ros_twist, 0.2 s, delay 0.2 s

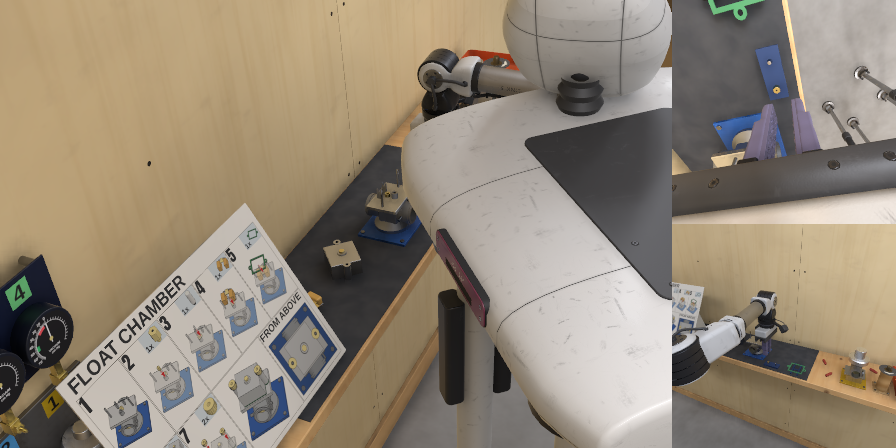R 714 -19 78, -2 0 -100, -66 -75 1, 18. Base. Camera -643 448 1004, 80 -14 -58, -25 -96 -10

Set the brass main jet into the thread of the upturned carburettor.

twist: {linear: {x: 0.002, y: -0.002, z: -0.004}, angular: {x: 0.00, y: 0.00, z: 0.00}}
gripper: {position: 0.018}
cmd_vel: {linear: {x: 0.000, y: 0.000}, angular: {z: 0.00}}
